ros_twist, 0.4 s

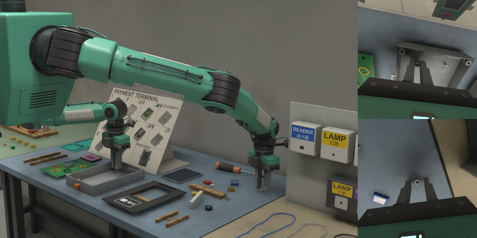R 678 -447 20, 0 1 -100, -26 -97 -1, 30. L 445 45 39, 0 1 -100, 0 -100 -1, 13. Base. Camera -654 -1344 638, 70 68 -23, 70 -72 0

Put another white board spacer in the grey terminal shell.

right_twist: {linear: {x: 0.000, y: 0.000, z: -0.016}, angular: {x: 0.00, y: 0.00, z: 0.00}}
right_gripper: {position: 0.030}
left_twist: {linear: {x: 0.003, y: 0.005, z: -0.019}, angular: {x: 0.00, y: 0.00, z: 0.00}}
left_gripper: {position: 0.000}
cmd_vel: {linear: {x: 0.000, y: 0.000}, angular: {z: 0.000}}
